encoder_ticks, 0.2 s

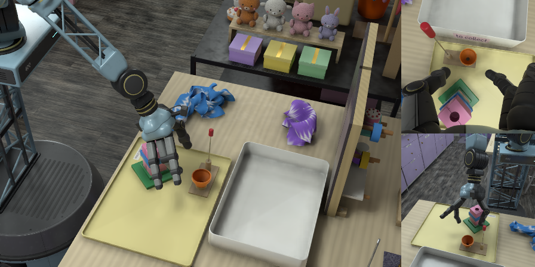R joints 55 40 39 116 102 -10 -46, 738 -239 907, 52 0 -85, 2 -100 2, 80, tips 0 -53 176, 30 125 157, 0 51 178, -30 125 157. Torso joints 483. Base. Camera 1040 -1297 2029, -17 71 -69, 97 25 2
2672,2503,2491,3365,3211,1940,1527,80,0,-53,176,30,125,157,0,51,178,-30,125,157,483,0,0,2048

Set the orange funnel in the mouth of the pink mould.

2766,2582,2599,3328,3290,1913,1295,80,0,-52,176,30,125,157,0,51,178,-30,125,157,481,0,0,2048
